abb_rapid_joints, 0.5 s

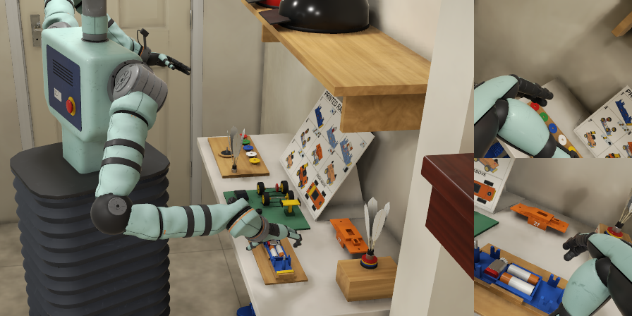R joints -38 37 21 114 78 -42 21, 261 -455 873, 27 40 -88, 90 -43 8, 81, tips 12 -22 96, 14 105 94, 3 94 98. L joints -44 125 10 123 96 29 86, 427 297 1106, 35 -90 -25, -84 -42 34, 81, tips 13 10 103, 18 -89 104, 3 -89 105. Torso joints 332. Base. Camera -619 -1516 1747, 53 74 -42, 82 -57 3
T_ROB_R: MoveAbsJ [-38.3,37.2,20.9,114.1,77.9,-42.3,21.4], vmax, fine, tool0;
T_ROB_R: g_MoveTo 80.6;
T_ROB_R: Set_thumb [11.8,-22.5,96.3];
T_ROB_R: Set_index [14.4,105.1,93.7];
T_ROB_R: Set_middle [2.7,94.1,97.6];
T_ROB_L: MoveAbsJ [-43.5,125.0,10.1,122.8,96.4,28.9,85.7], vmax, fine, tool0;
T_ROB_L: g_MoveTo 80.6;
T_ROB_L: Set_thumb [12.7,10.3,103.3];
T_ROB_L: Set_index [17.8,-89.0,104.3];
T_ROB_L: Set_middle [3.4,-89.5,105.3];
Set_torso [332.2];
Set_base [0.0,0.0,0.0];

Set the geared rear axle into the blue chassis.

T_ROB_R: MoveAbsJ [-37.4,36.7,20.5,115.5,75.2,-43.5,24.7], vmax, fine, tool0;
T_ROB_R: Set_thumb [12.6,-22.2,96.5];
T_ROB_R: Set_index [17.8,101.4,96.6];
T_ROB_R: Set_middle [3.3,101.5,98.0];
T_ROB_L: MoveAbsJ [-43.6,125.0,10.1,122.7,96.4,28.9,85.7], vmax, fine, tool0;
